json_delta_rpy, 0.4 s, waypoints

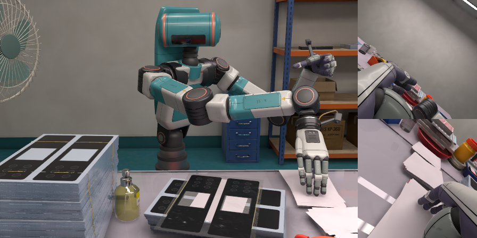R 806 -240 19, 1 0 -100, 63 -78 0, 89, tips 15 -1 122, 21 102 119, 4 104 123, -13 104 120, -28 101 99. L 623 55 286, -10 -99 -8, -98 11 -19, 93, tips 15 10 122, 21 -103 119, 4 -105 123, -13 -106 119, -28 -102 98. Camera 1202 -1117 428, -69 67 -25, 70 72 -1

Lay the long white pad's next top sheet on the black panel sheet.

{"right": {"position": {"x": 0.0, "y": 0.2, "z": -3.3}, "rotation": {"roll": -0.4, "pitch": -0.1, "yaw": 0.0}, "grip": 0.87, "thumb": {"thumb_x": 0.4, "thumb_y": 0.6, "thumb_z": 0.3}, "index": {"index_x": -0.1, "index_y": -0.3, "index_z": 0.4}, "middle": {"middle_x": 0.0, "middle_y": -16.7, "middle_z": 0.7}, "ring": {"ring_x": 0.1, "ring_y": -0.2, "ring_z": 0.1}, "little": {"little_x": 0.0, "little_y": 0.0, "little_z": -0.4}}, "left": {"position": {"x": 0.4, "y": -0.2, "z": 0.0}}}
